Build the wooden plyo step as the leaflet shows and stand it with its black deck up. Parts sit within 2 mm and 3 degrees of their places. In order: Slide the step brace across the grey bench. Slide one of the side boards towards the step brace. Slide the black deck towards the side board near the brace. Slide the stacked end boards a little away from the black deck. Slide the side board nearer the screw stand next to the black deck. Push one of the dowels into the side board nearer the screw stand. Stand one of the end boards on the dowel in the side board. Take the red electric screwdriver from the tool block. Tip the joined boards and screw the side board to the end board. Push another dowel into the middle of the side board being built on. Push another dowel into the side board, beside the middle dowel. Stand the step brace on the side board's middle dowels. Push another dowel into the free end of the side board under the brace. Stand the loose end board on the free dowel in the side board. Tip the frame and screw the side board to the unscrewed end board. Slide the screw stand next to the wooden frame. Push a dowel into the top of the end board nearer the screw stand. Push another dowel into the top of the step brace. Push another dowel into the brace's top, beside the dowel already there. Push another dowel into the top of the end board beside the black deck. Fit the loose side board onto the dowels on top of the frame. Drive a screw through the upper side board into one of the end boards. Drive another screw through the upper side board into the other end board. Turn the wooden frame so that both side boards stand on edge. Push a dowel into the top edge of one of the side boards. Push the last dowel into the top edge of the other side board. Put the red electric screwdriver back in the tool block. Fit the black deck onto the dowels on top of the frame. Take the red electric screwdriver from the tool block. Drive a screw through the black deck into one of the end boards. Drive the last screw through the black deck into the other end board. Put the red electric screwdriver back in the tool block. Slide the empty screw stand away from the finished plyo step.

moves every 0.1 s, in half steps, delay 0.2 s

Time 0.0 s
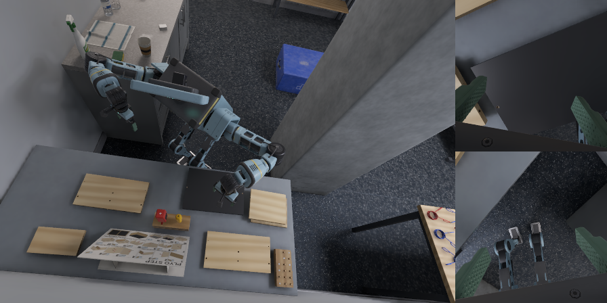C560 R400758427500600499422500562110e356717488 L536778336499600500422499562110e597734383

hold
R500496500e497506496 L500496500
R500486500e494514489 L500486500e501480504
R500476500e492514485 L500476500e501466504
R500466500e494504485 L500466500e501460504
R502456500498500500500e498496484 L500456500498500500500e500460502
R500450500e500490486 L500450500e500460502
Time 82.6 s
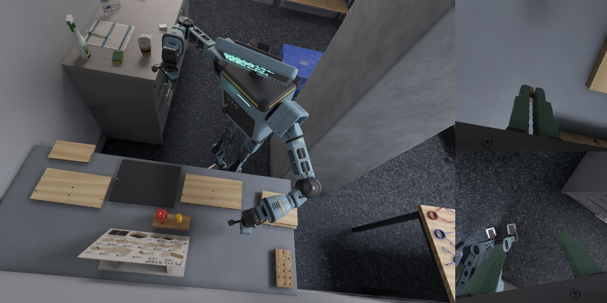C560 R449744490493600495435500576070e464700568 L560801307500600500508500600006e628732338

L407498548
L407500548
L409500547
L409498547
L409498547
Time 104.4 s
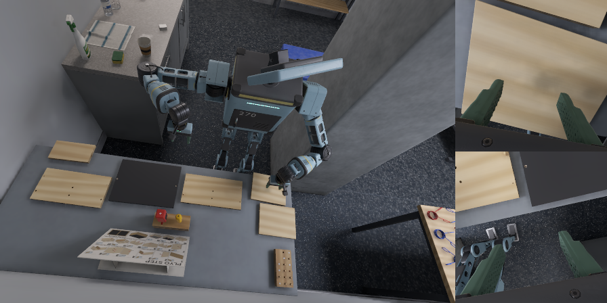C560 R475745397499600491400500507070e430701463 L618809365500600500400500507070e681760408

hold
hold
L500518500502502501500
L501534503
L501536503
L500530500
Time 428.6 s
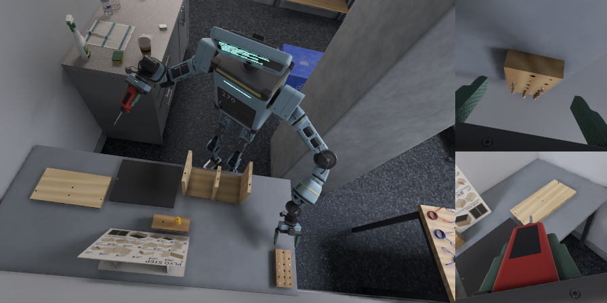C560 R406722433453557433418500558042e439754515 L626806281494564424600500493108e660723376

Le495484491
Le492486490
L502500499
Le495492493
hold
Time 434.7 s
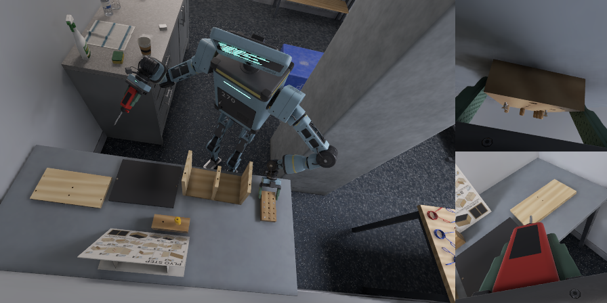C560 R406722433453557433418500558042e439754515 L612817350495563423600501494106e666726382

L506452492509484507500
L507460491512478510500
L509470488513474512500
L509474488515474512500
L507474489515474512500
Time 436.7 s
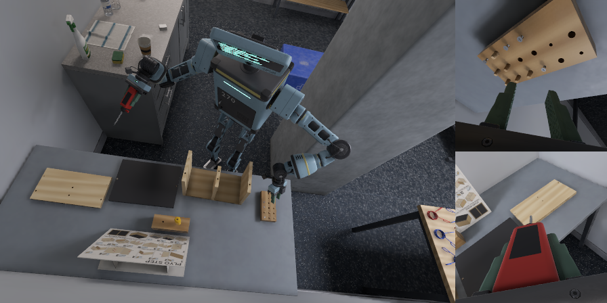C560 R406722433453557433418500558042e439754515 L616798342515589456576518563032e672709384

L507496483527450522500
L505496485525452521500
L503502486525454521500
L503512486524458519500
L503528490515470514500
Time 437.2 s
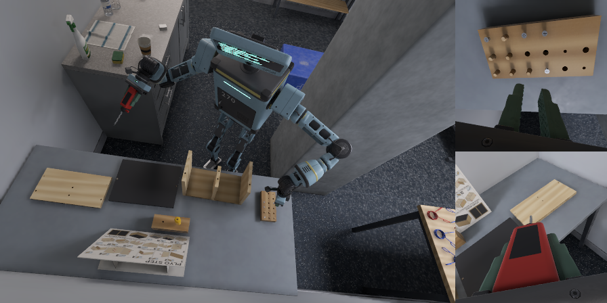C560 R406722433453557433418500558042e439754515 L618797336508599489531509595021e670708383

L502538495507484508500
L500528500503494503500
hold
hold
hold
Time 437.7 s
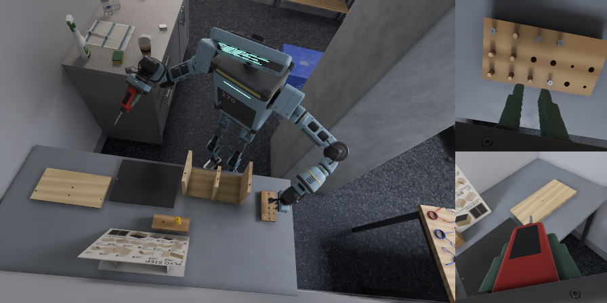C560 R406722433453557433418500558042e439754515 L618803335500600500511500599021e668711381

hold
L499514498
L497528497e487508488
L495534498499502498500
L496530495
L500528500
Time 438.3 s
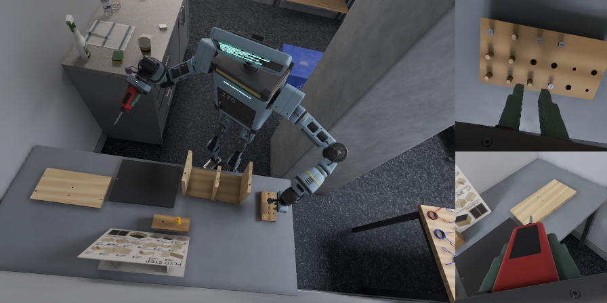C560 R406722433453557433418500558042e439754515 L618807334500600500511500599021e666713379

L500522500
hold
hold
L500500500
hold
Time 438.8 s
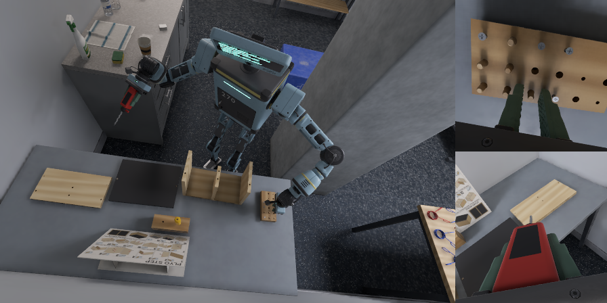C560 R406722433453557433418500558042e439754515 L617813334501600500512500599021e665715378

L500500500500500500480
hold
hold
hold
L500498500
L500484500
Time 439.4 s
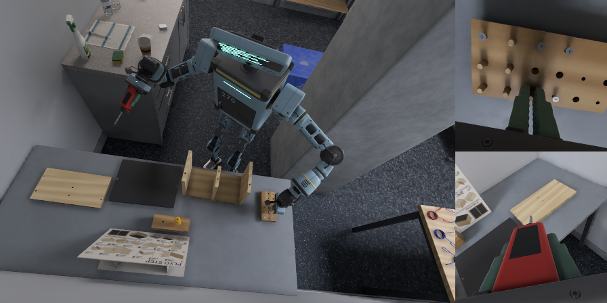C560 R406722433453557433418500558042e439754515 L617813334501600500512500599006e665715378

L500470500
L500456500
L496446501
L476436509
L455430516
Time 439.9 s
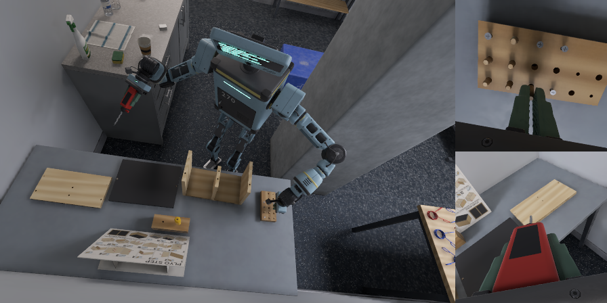C560 R406722433453557433418500558042e439754515 L617805334501600500512500599006e667712380

L444426520501500502500
L440426522
L438428522
L436428523
L435426521
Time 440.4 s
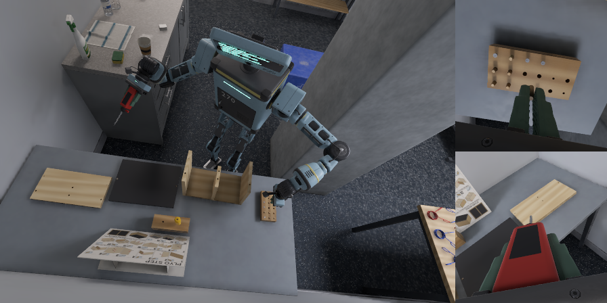C560 R406722433453557433418500558042e439754515 L606787338500600499512501599006e667709379

L437428520
L438428522
L438426522500498500500
L437426520e454494466
L437428520
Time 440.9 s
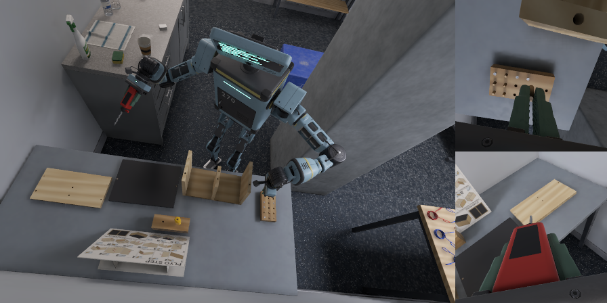C560 R406722433453557433418500558042e439754515 L586765345500600500512500599006e658711371

L438436522501500502500
L440450522
L460486514
L481520507
L496524501
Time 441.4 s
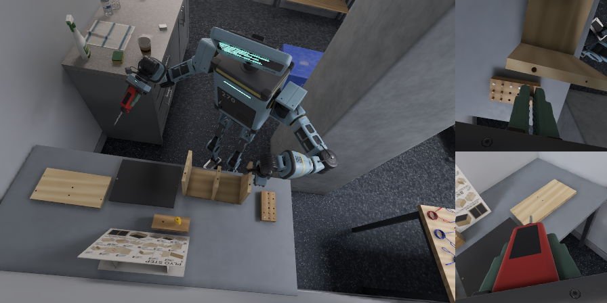C560 R406722433453557433418500558042e439754515 L570748351499600500512500599006e644710363

hold
hold
hold
L499510498
L499518496
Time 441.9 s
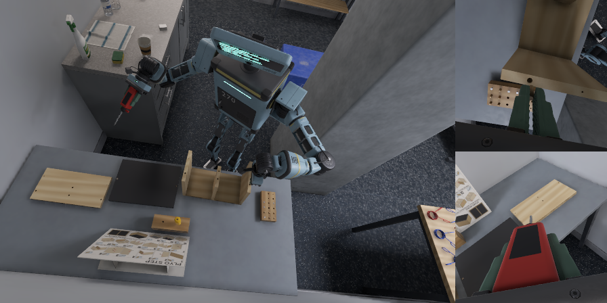C560 R406722433453557433418500558042e439754515 L569752351499600500511500599006e644711363

L499514496
hold
hold
hold
L501504502
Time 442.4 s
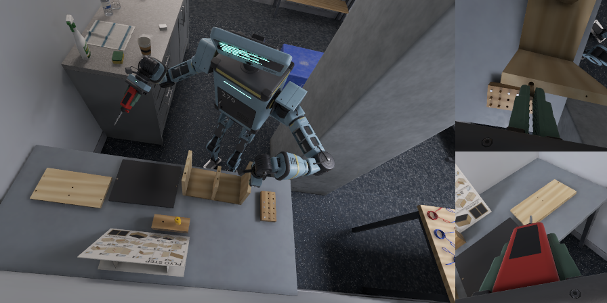C560 R406722433453557433418500558042e439754515 L568754351499600500511500599006e644712363

L503510501
L502512499
L500512500
L500516500
L502522499
L503526501
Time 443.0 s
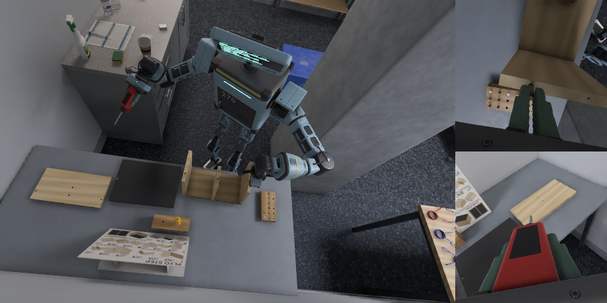C560 R406722433453557433418500558042e439754515 L569757351499600500511500599006e645713363

L503528501
L503526501
hold
hold
hold
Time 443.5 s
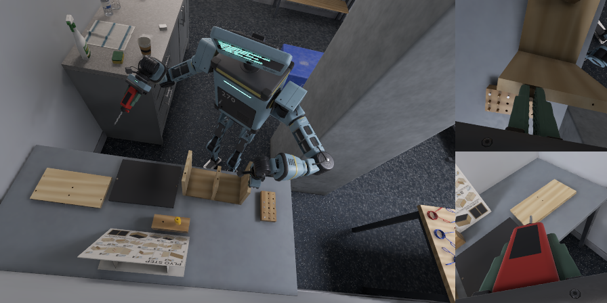C560 R406723434453557433418500558042e439754515 L568760351499600500511501599007e645713364

L503508501501500497514
L501502502
L500498500
hold
L501490502
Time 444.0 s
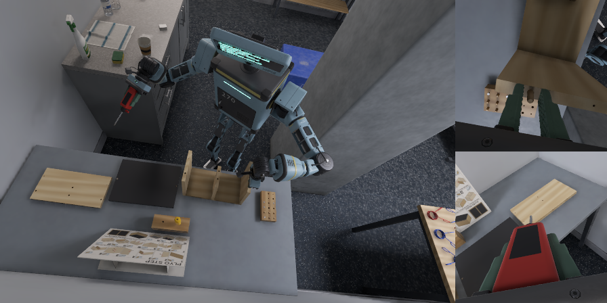C560 R406722433453557433418500558042e439754515 L568760351500600500511500599020e644714363

L500484500
L499478498
L499476496
L497482486
L499490479
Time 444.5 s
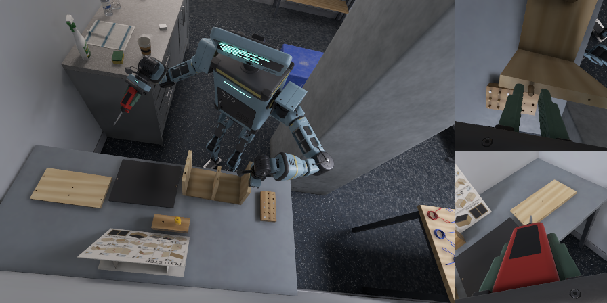C560 R406722433453557433418500558042e439754515 L568756351500600500511500599020e644713363

L499500485
L499508492
L501518497
L502522499
L502524499e505500502
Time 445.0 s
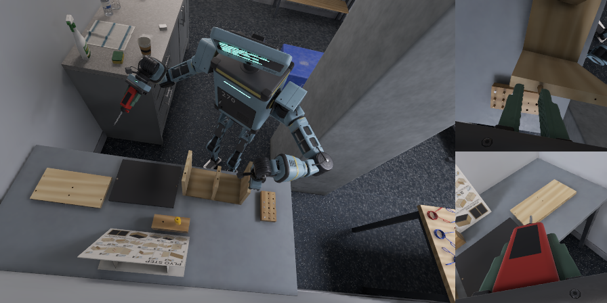C560 R406722433453557433418500558042e439754515 L568756347500600500512500599020e643713363

L502532499
L502542499
L502546499
L502542499
L502536499
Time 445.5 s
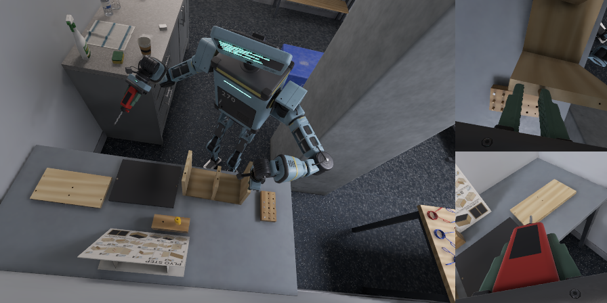C560 R406722434453557433418500558042e439754515 L568758347499600500511500599021e643712363

L502526499
L502514499
L502492499
L500470500
L500454500
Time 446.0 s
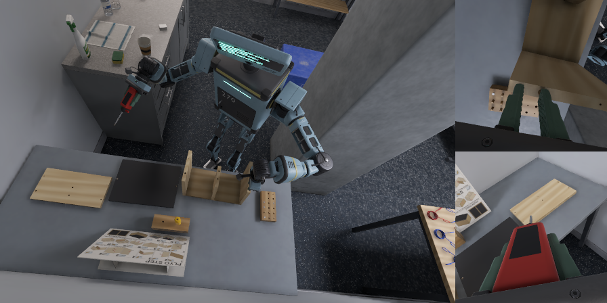C560 R406723433453557433418500558042e439754515 L568758347500600501512499599020e643713362

L501460502
L501478502
L500494500
hold
hold
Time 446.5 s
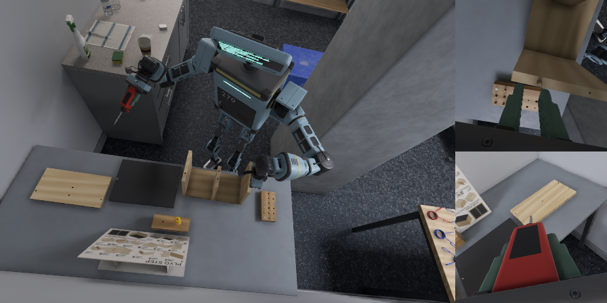C560 R406722433453557433418500558042e439754515 L568750347500600500512500599020e642710362

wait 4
L502502499
hold
hold
L500502500
L509510497
L524524491
L543540484
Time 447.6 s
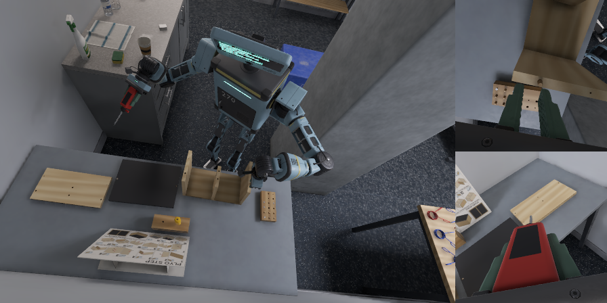C560 R406722433453557433418500558042e439754515 L569751347500600500512500599020e643711362

L558554477
L567562474
L573564472
L573566472
L573566472
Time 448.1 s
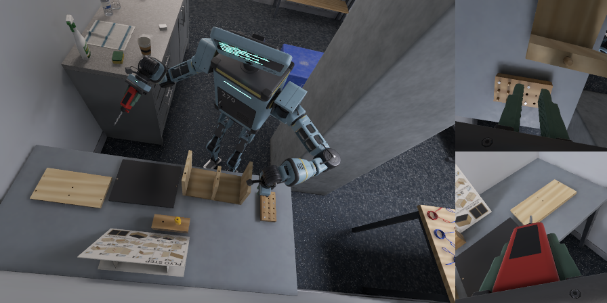C560 R406722433453557433418500558042e439754515 L584766341500600500511500599020e656712370

L573566472
L573566472
L573566472
L571564472
L565566475
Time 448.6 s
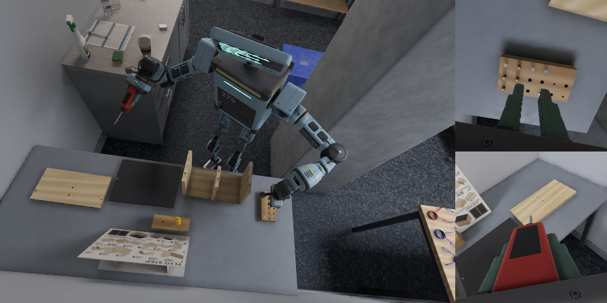C560 R406722433453557433418500558042e439754515 L604784333500600500511500599020e665711377

L556568478500500500500
L541566483
L521554493
L508536497
hold
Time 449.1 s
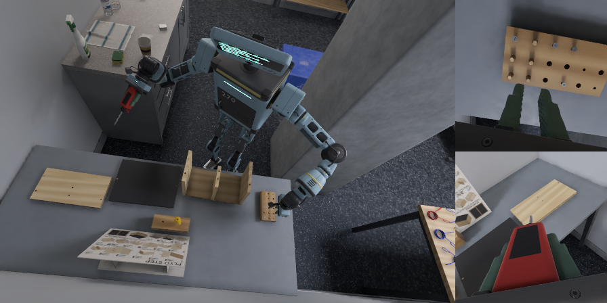C560 R406722433453557433418500558042e439754515 L617802327499600500511500599020e665713378

hold
hold
L500500500
L500502500
L497514499500502500500
L497526497
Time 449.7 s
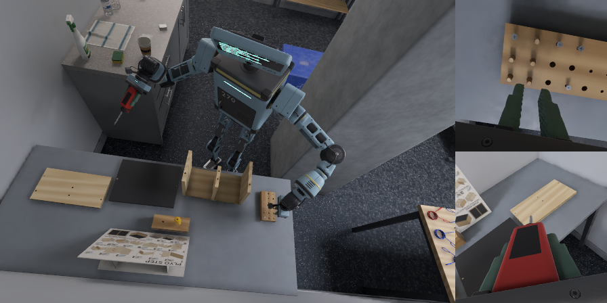C560 R406722433453557433418500558042e439754515 L617804327500600500511500599020e665714378

L499532496e488510491
L499532498e488508490
L497526499
L500520500
L502510499
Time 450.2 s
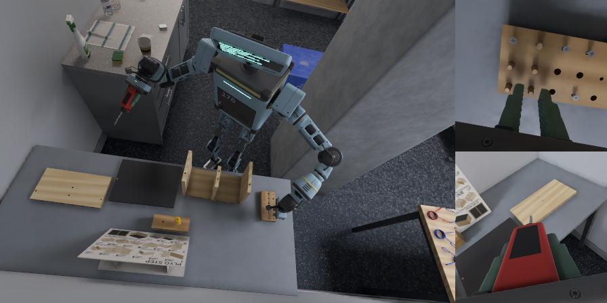C560 R406723433453557433418500558042e439754515 L617812327500600500512500599020e662717376

hold
hold
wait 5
L500500500500500500480
hold
hold
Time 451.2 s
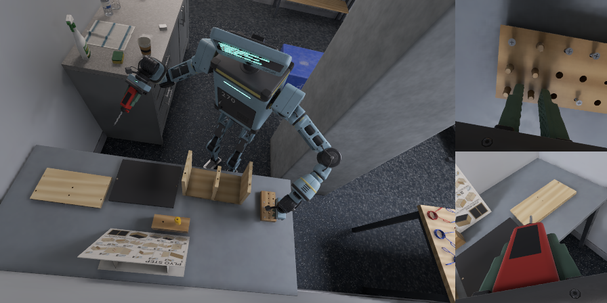C560 R406722433453557433418500558042e439754515 L617813327500600500512500599015e662718376

hold
L500490500
L500476500
L500462500
L499450503
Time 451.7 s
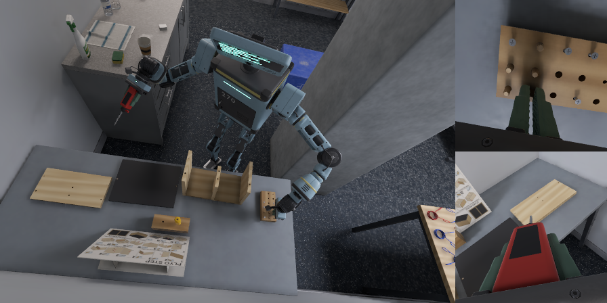C560 R406722433453557433418500558042e439754515 L617811326500600500512500599006e662717376

L487438505
L469424509
L454418514
L448416516
L445416518
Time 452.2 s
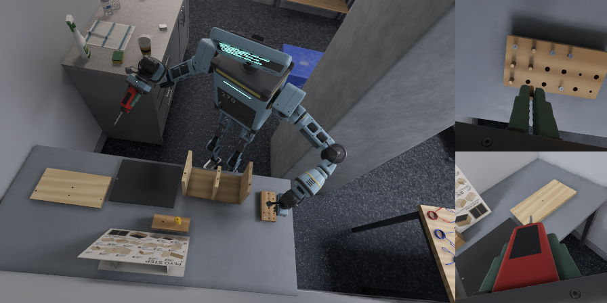C560 R406722433453557433418500558042e439754515 L612794328500600500512500599006e665712378

L441420519
L438424518
L435426519
L431428521e464496470
L427432522
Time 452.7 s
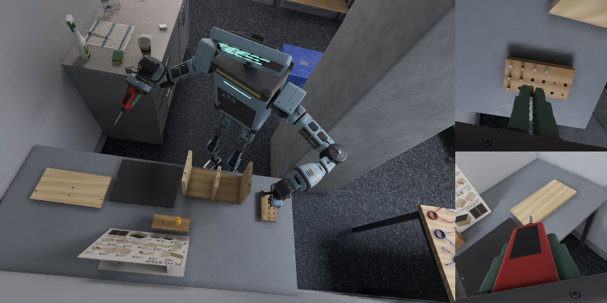C560 R406722433453557433418500558042e439754515 L594769334500600500512500599006e661711373

L425436523500498500500
L424442525
L420444525
L418446525
L414450527
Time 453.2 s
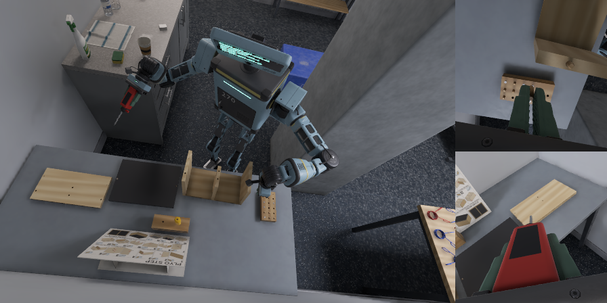C560 R406722433453557433418500558042e439754515 L573752340500600500512500599006e646710364

L413456529e419484470
L413464529e421470475
L406470529e418460478
L406486529e415466484
L406500529e413484489
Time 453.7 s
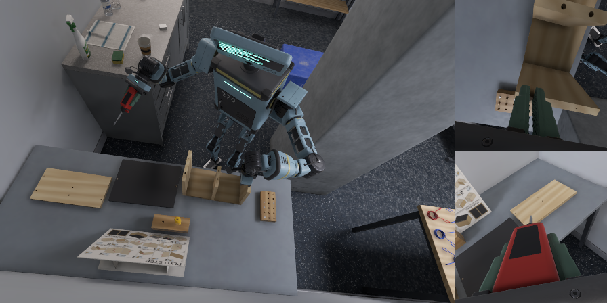C560 R406722433453557433418500558042e439754515 L549740348501600500512500599006e623704356

L412518527e418502496
L421538524498500501500e427514498
L444548516
L474550509
L492532503
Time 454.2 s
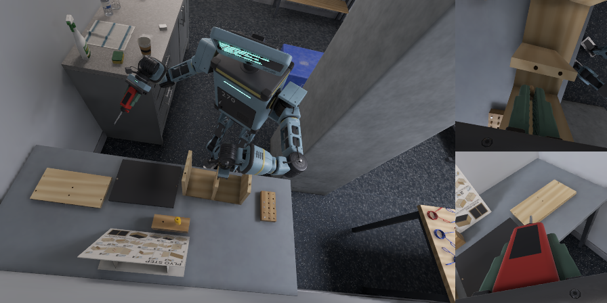C560 R406723433453557433418500558042e439754515 L528746355501600500512500599006e605703354

L500516500
hold
hold
L503508503
L504516505
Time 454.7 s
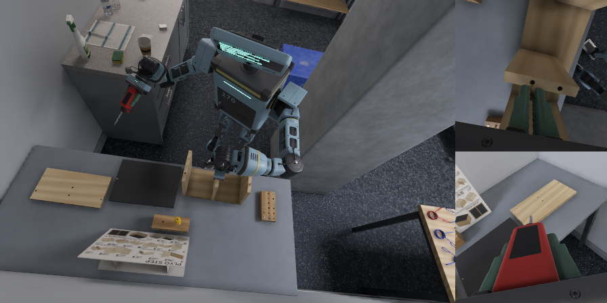C560 R406722433453557433418500558042e439754515 L526752356500600500512500599006e602707354

L503514503
hold
hold
hold
L499504498
L499508498
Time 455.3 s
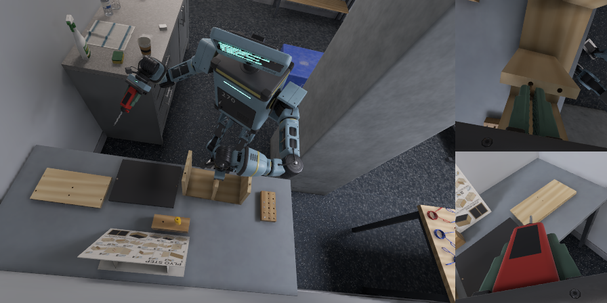C560 R406722433453557433418500558042e439754515 L526754356500600500512500599006e603708354

L500512500
L500514500
L500518500
L500520500
L502524499
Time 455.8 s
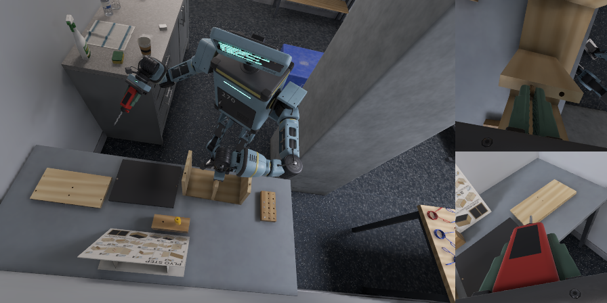C560 R406722433453557433418500558042e439754515 L526757356500600500512500599006e603710355

L502526499
L502522499
hold
hold
hold
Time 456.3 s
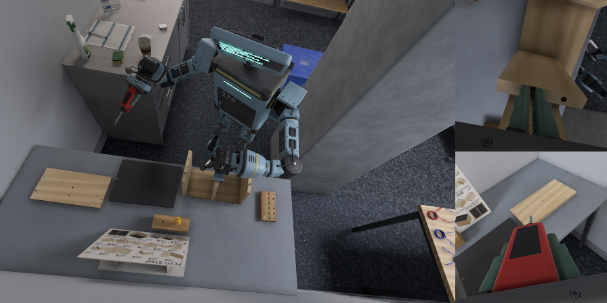C560 R406722434453557433418500558042e439754515 L526760356500600500512500599006e603711355

L500506500500500500514
L500500500
L500494500500500500500
L500492500
L500490500
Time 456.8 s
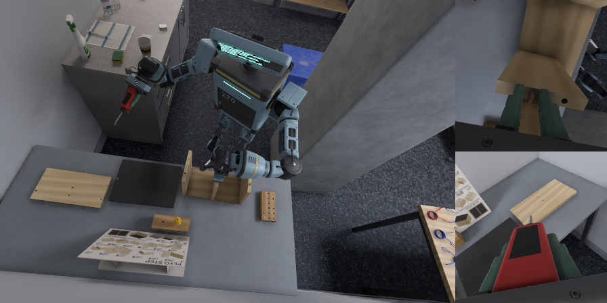C560 R406722433453557433418500558042e439754515 L526760356500600500512500599020e603712355

L500482500
L499476498
L499474496
L500482487
L500492481
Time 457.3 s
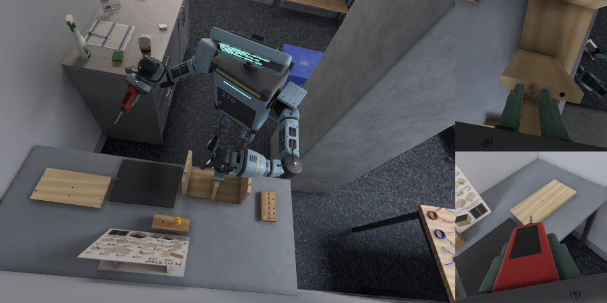C560 R406722433453557433418500558042e439754515 L526755356500600500512500599020e602709354

L498500484
L499508492
L499516498
L502522499
L500524500e503504501
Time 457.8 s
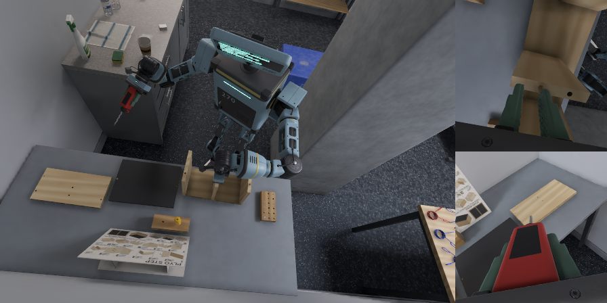C560 R406722433453557433418500558042e439754515 L525756353500600500512500599020e602710355

L500524500
L502534499
L502540499
L502534499
L502532499
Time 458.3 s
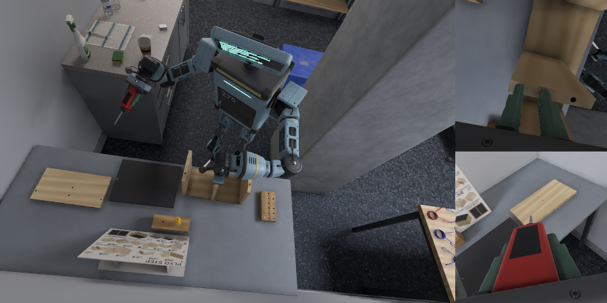C560 R406722434453557433418500558042e439754515 L525759352500600500512500599020e602710355

L502522499
L502510499
L501488502
L501466502
L500452500
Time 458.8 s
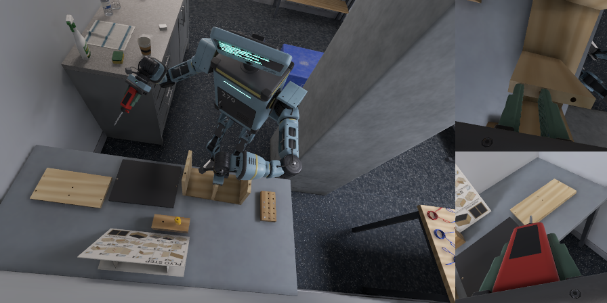C560 R406723433453557433418500558042e439754515 L525758353501600501512499599020e602710355

L500460500
L500480500
hold
hold
hold
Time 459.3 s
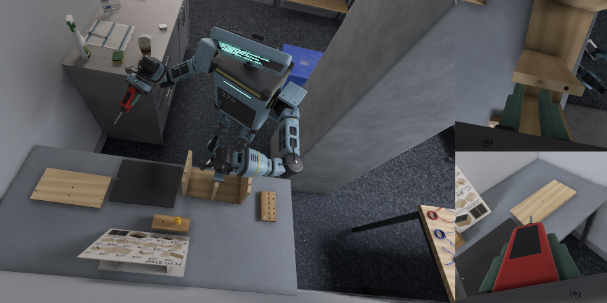C560 R406722433453557433418500558042e439754515 L525750353500600500512500599020e602707354

L521488494
L547478488
L572472481
L589472475e584484504
L598484471e593488509
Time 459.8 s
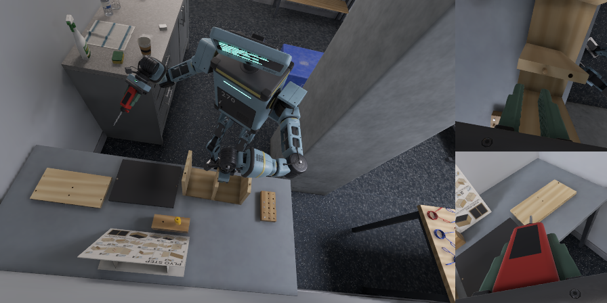C560 R406722433453557433418500558042e439754515 L534746350500600500512500599020e610705354

L602502472e595500515
L601522472502500499500e592510520
L598532471e589510528
L594542473
L593548475
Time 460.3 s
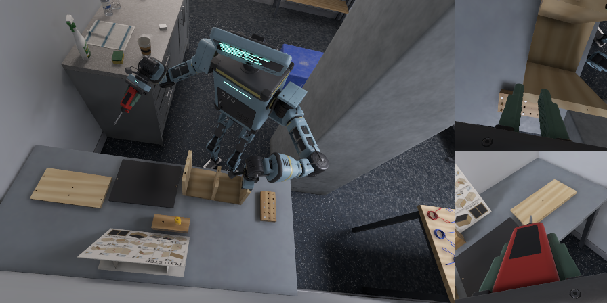C560 R406722433453557433418500558042e439754515 L562748342500600500512500599020e636705359

L589558477
L587560475
L581566477
L577572479
L574578480
